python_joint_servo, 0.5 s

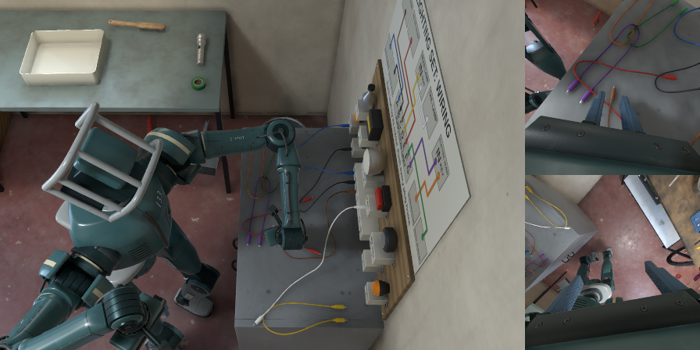R joints 160 49 -118 100 -42 111 -131, 323 -252 1339, 0 0 -100, 0 -100 0, 110. L joints 94 40 -111 101 100 -105 -164, 372 259 971, -42 39 -82, 68 73 0, 28. Torso joints 451. Base. Camera 671 -365 2421, -26 46 -85, 88 47 -1
right.servo_j([2.799, 0.852, -2.054, 1.747, -0.736, 1.933, -2.286])
right.gripper.move(0.110)
left.servo_j([1.641, 0.703, -1.930, 1.756, 1.740, -1.832, -2.856])
left.gripper.move(0.028)
torso.move(0.451)
base.move(0.000, 0.000, 0.000)

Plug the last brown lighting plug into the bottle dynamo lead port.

left.servo_j([1.614, 0.749, -1.955, 1.801, 1.667, -1.797, -2.907])
